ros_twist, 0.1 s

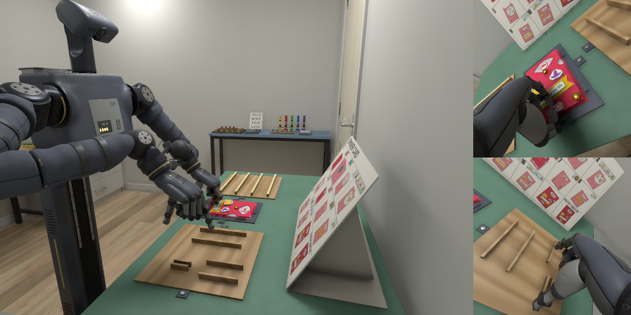R 487 -174 92, 0 0 -100, 100 7 0, 72, tips 15 -12 123, 15 105 124, 6 44 74, -10 40 66, -21 39 60. L 411 116 5, 0 0 -100, -100 -9 0, 5, tips 18 -33 106, 19 -61 107, 7 -45 62, -10 -43 56, -22 -41 51. Camera 798 -727 412, -31 92 -24, 95 31 -2

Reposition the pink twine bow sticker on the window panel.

right_twist: {linear: {x: 0.000, y: 0.000, z: 0.000}, angular: {x: 0.00, y: 0.00, z: 0.00}}
right_gripper: {position: 0.072}
right_thumb: {thumb_x: 0.000, thumb_y: 0.000, thumb_z: 0.000}
right_index: {index_x: 0.000, index_y: 0.000, index_z: 0.000}
right_middle: {middle_x: 0.000, middle_y: 0.000, middle_z: 0.000}
right_ring: {ring_x: 0.000, ring_y: 0.000, ring_z: 0.000}
right_little: {little_x: 0.000, little_y: 0.000, little_z: 0.000}
left_twist: {linear: {x: 0.004, y: 0.002, z: 0.018}, angular: {x: 0.00, y: 0.00, z: -0.04}}
left_gripper: {position: 0.005}
left_thumb: {thumb_x: 0.000, thumb_y: 0.000, thumb_z: 0.000}
left_index: {index_x: 0.000, index_y: 0.000, index_z: 0.000}
left_middle: {middle_x: 0.000, middle_y: 0.001, middle_z: 0.023}
left_ring: {ring_x: 0.000, ring_y: 0.001, ring_z: 0.016}
left_little: {little_x: -0.002, little_y: 0.005, little_z: 0.021}
